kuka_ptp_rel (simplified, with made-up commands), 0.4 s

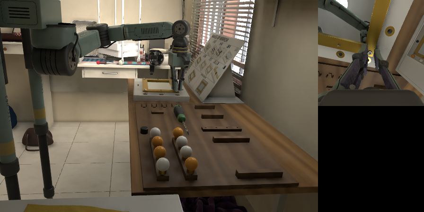R joints -82 96 81 100 82 97 55, 661 262 57, 1 0 -100, 97 26 1, 13. Torso joints 590. Base. Camera 492 -881 366, 7 94 -33, 100 -6 5

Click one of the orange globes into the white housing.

PTP_REL {A1 0.10, A2 -0.23, A3 -0.22, A4 -0.12, A5 0.02, A6 0.28, A7 8.11}
